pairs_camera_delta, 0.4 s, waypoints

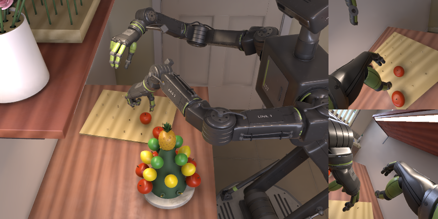R -158 -163 1277, -28 94 18, -43 4 -90, 58, tips 15 10 124, 23 83 126, 6 83 126, -10 41 66, -22 39 59. L -85 -16 1355, 7 72 69, 90 26 -36, 64, tips 15 -7 124, 24 -86 125, 6 -86 125, -10 -40 66, -22 -39 60. Base. Camera 1015, -2 -75 -66

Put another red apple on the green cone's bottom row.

R: position x=+0 y=+0 z=+0 grip=+1 thumb thumb_x=+0 thumb_y=+0 thumb_z=+0 index index_x=+0 index_y=+0 index_z=+0 middle middle_x=+0 middle_y=+1 middle_z=+0 ring ring_x=+0 ring_y=+0 ring_z=-1 little little_x=+0 little_y=+0 little_z=+0 | L: position x=+4 y=+14 z=+52 rotation rx=-2.0 ry=-2.7 rz=+0.8 grip=-1 thumb thumb_x=+0 thumb_y=+0 thumb_z=+0 index index_x=+0 index_y=-1 index_z=+0 middle middle_x=+0 middle_y=+0 middle_z=+0 ring ring_x=+0 ring_y=+0 ring_z=-1 little little_x=+0 little_y=+0 little_z=+0 | base forward=+0 left=+0 turn_left=+0.0
